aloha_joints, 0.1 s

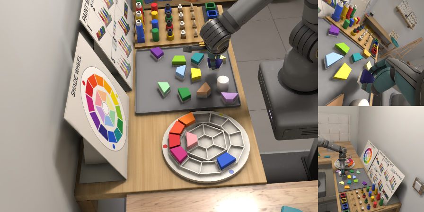R joints -25 0 -7 123 -31 81 134, 343 -5 74, 0 0 -100, -25 -97 0, 26, tips 13 21 104, 18 58 105, 3 59 105. Torso joints 538. Base. Camera 468 880 865, 5 -67 -74, -100 2 -8
[-0.438, -0.002, -0.115, 2.140, -0.534, 1.415, 2.341, 0.32, 0.013, 0.021, 0.104, 0.018, 0.058, 0.105, 0.003, 0.059, 0.105, 0.538, 0.000, 0.000, 0.000]

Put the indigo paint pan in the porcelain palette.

[-0.461, -0.045, -0.089, 2.135, -0.558, 1.433, 2.276, 0.14, 0.014, 0.031, 0.102, 0.018, 0.050, 0.103, 0.003, 0.055, 0.104, 0.538, 0.000, 0.000, 0.000]
